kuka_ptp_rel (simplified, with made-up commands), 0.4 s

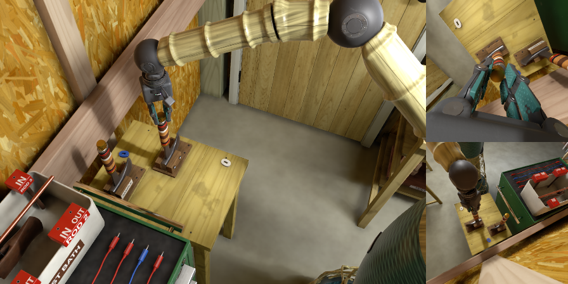R joints 128 -2 33 69 -27 -66 67, 880 61 292, 0 0 -100, 53 85 0, 24. Torso joints 559. Camera 285 525 1215, 36 -43 -82, -76 -65 0

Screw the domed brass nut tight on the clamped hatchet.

PTP_REL {A1 2.83, A2 -5.50, A3 -9.38, A4 0.01, A5 11.89, A6 2.01, A7 41.16}
GRIP(12.1)
